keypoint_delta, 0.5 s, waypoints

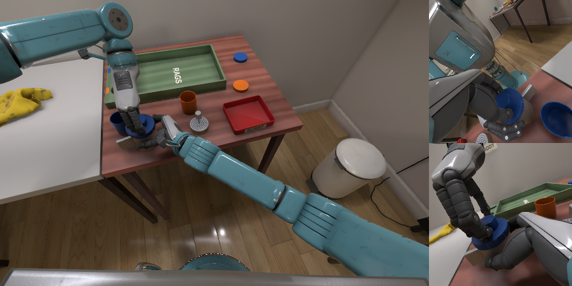R -204 470 338, -90 44 4, 4 0 100, 62, tips 16 8 124, 21 85 125, 4 86 125. L -207 408 338, 0 100 0, -27 0 96, 37, tips 15 -21 125, 21 -73 126, 4 -73 125. Camera 513, 0 84 55, 100 0 0

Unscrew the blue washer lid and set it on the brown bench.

R500500500501499514499500484t502535493i499478497m500487499 L501500499481500464518500535t502479495i500515497m500508498
